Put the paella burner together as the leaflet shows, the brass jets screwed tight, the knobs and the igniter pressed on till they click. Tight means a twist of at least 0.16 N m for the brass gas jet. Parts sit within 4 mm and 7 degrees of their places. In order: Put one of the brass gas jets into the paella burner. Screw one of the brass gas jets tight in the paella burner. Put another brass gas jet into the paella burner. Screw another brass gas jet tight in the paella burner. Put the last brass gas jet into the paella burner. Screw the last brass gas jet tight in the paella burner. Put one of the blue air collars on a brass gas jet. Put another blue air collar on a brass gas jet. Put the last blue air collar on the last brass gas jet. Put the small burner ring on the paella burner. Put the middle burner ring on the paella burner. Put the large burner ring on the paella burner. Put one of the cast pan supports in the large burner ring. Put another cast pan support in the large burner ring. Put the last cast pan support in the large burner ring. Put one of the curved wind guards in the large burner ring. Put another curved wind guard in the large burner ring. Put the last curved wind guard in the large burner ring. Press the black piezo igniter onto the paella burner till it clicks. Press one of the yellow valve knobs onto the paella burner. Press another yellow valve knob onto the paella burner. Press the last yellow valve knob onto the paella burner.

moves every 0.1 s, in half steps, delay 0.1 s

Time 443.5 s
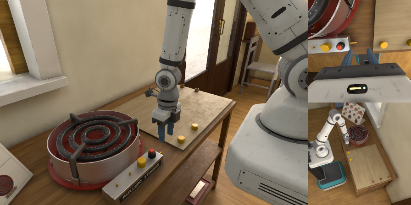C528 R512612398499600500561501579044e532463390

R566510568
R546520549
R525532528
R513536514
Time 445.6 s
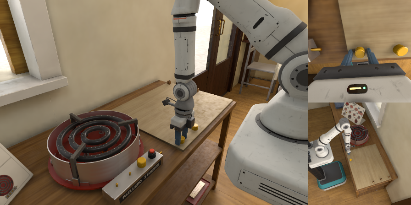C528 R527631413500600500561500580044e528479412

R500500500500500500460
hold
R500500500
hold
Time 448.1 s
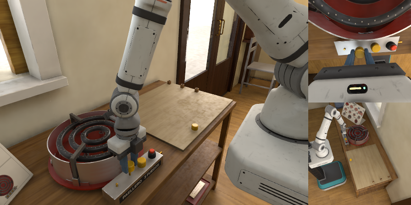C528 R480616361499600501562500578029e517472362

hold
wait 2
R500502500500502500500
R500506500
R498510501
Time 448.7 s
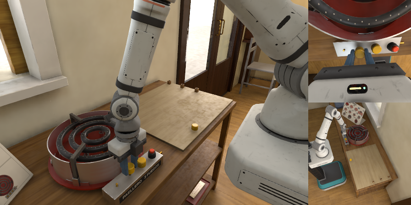C528 R480618361499600500562500578029e517473362

R498512501
R500512500
R500512500
R500510500
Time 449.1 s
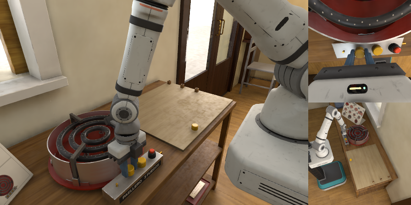C528 R479620361499600500563500578029e515475362

R500510500
R500510500
R500512500
R498512501
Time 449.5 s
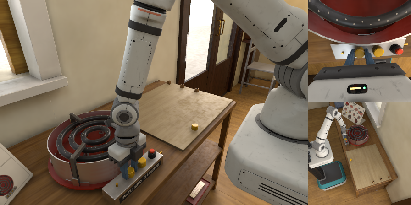C528 R480622361499600500563500578029e514477362

R500500500
hold
hold
hold
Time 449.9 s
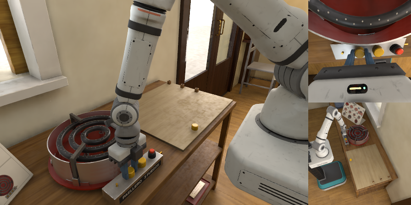C528 R480622361499600500563500578029e514477362

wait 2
R500500500500500500515
R498500501500500500511
hold
R500500500
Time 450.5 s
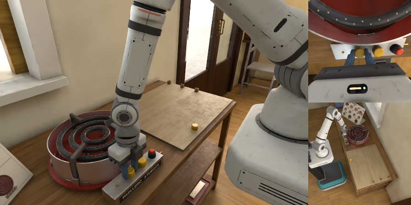C528 R479622361499600500563500578032e514477362

hold
hold
hold
hold
R500478500
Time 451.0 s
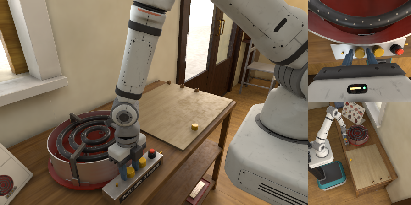C528 R479622361499600500563500578040e514477362

R501458502500500500504
R506452508
R517462516
R533478535
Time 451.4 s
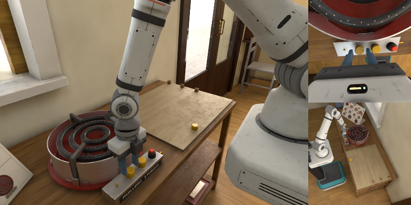C528 R480615362499600500563500578044e518472362

R551490555
R570496580
R583498593
R588500599
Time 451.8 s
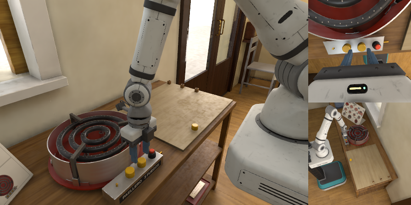C528 R489612373499600500563500578044e523467370

R591500600499498498500
R591500600
R591500600
R591500600
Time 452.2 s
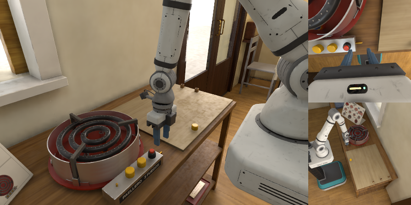C528 R508612394499600500562501579044e530464386

R591500600
R589500601502498499500
R589500601
R587500598
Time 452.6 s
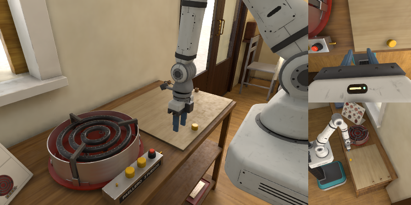C528 R526613414499600500561501579044e540463404

R583500593
R565508575
R547516555
R526528532
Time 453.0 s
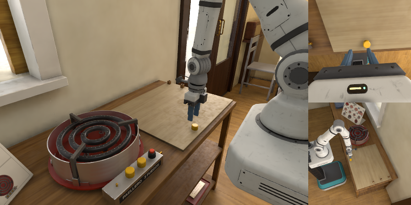C528 R543613433499600500561500579044e554463418

R512534516
R503526505
R501510502
R500500500500500500500
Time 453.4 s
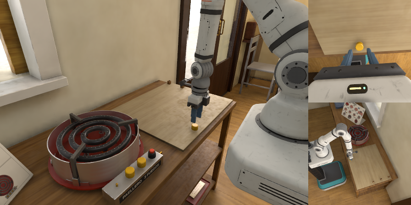C528 R546619437500600500561500579044e554468425

hold
hold
hold
hold
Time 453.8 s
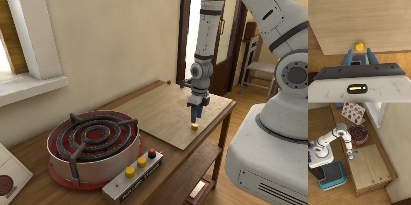C528 R546619437500600500561500579044e554469425

R500524500
R498546501
R498556501
R497546499
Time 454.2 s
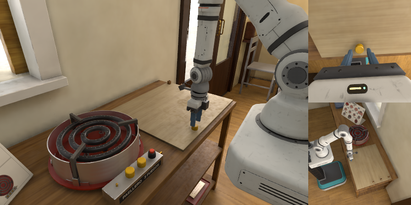C528 R546625437500600500561500579044e552473428

R501526497
R500508500
R500500500
hold
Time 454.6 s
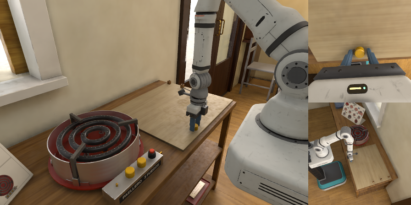C528 R546630437500600500561500579044e549479432

hold
R500500500498498501460
R500500500498500501460
R500500500500500500460
R500500500500500500466
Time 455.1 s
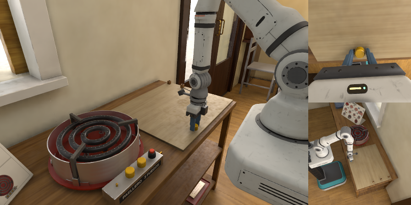C528 R546630437500600500561500579034e549479432

hold
hold
hold
hold
R502476499
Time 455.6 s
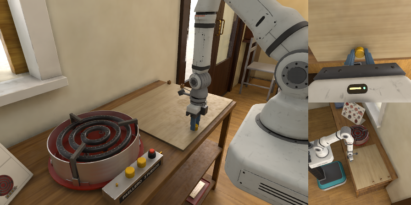C528 R546630437500600500561500579029e549479432

R499452498
R490432489
R479428475
R462440458
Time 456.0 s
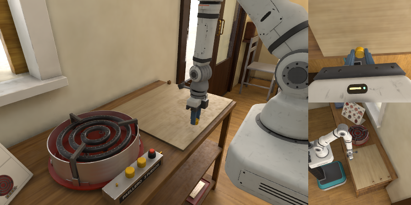C528 R545620436500600500561500579029e552471426

R449458440
R431478422
R419490406
R413498398
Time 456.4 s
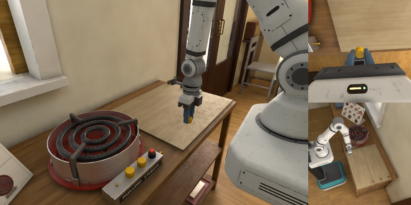C528 R533612422500600500561500579029e547462412

R410498397
R410498397501502502500
R410498397
R408498398
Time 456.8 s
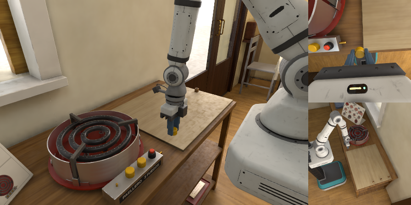C528 R515612401500600501561499579029e535462394

R408498398
R408498398
R409498395
R409500395
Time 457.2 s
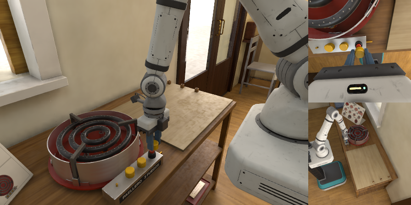C528 R496611379500600501561499579029e527464376

R408500398498502501500
R413500404
R422500413
R441506433
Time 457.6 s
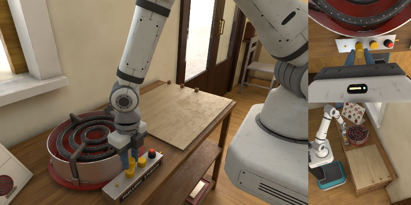C528 R479611359500600501562500578029e521469362

R458514456
R479526479
R492534493
R499526498
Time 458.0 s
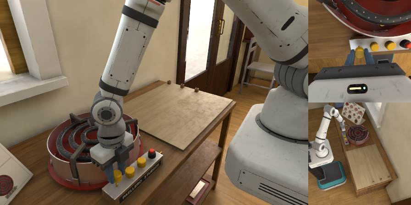C528 R471615350500600500562500578029e517474355

hold
hold
R500498500
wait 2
R500502500
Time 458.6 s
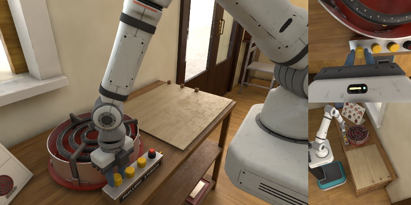C528 R471617350499600500562500578029e515476355

R498506501
R496508502
R498510501
R500510500
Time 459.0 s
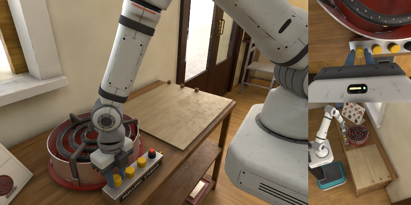C528 R471618350499600500562500578029e514477355

R500510500
R500510500
R500510500
R500510500
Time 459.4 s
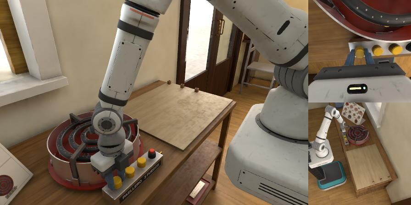C528 R471621350499600500562500578029e513479355

R500510500
R500508500
hold
hold
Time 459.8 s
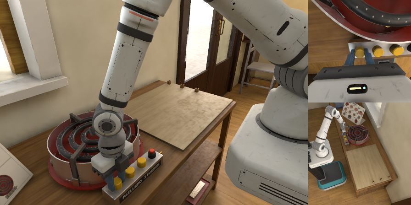C528 R471622350499600500562501578029e512480355

R500500500
hold
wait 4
R500500500501500502514
R500500500501500502511
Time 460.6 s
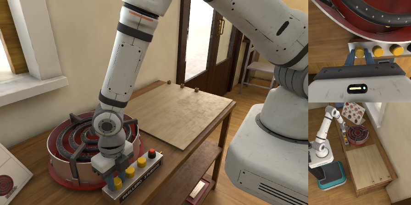C528 R471622350499600500562501578029e512480355

hold
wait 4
R500500500
hold
hold
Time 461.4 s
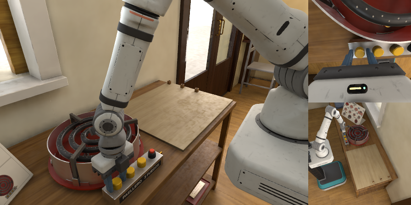C528 R471622350499600500562501578040e512480355

R500476500
R500446500500500500530
R500412500
R502390499
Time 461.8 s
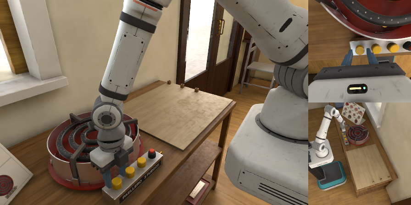C528 R471614350498600500562501578047e515476355

R500380500
R500382500
R500406500
R500434500
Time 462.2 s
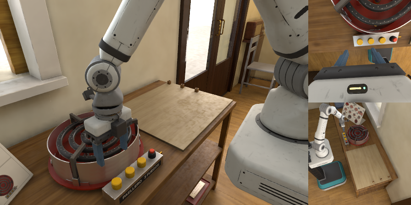C528 R471590350498600500562501578070e529461357

R500466500
hold
hold
hold
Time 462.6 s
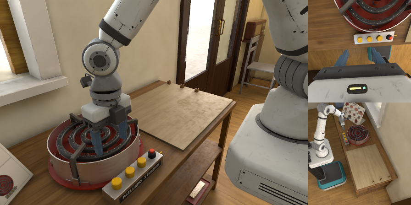C528 R471584350498600500562501578070e534457357

hold
hold
hold
hold
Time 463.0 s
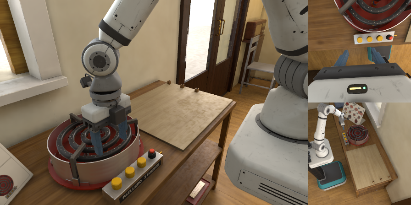C528 R471584350499600500562501578070e534457357

hold
hold
hold
hold
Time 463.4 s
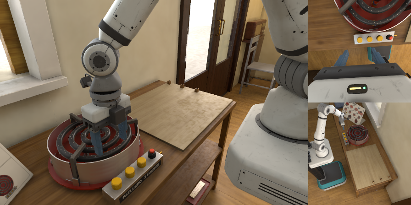C528 R471584350499600500562501578070e534457357

done
